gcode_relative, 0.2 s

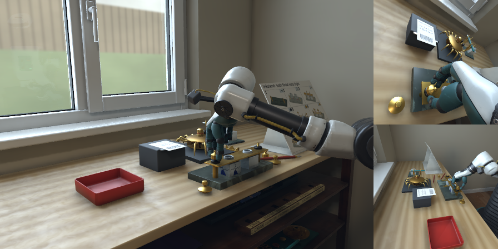R 564 -288 88, 1 1 -100, 53 -85 0, 25, tips 15 26 124, 24 67 125, 7 66 125, -10 40 66, -21 39 59. Base. Camera 384 495 317, 32 -93 -18, -95 -32 -2

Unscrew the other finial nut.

G91 G1 X-0.4 Y0.0 Z-0.2 A0.4 B0.0 C-22.0 S22.7
M100 (thumb) -0.2 -4.0 0.1
M100 (index) 0.2 -3.0 0.0
M100 (middle) 0.0 -3.0 0.0
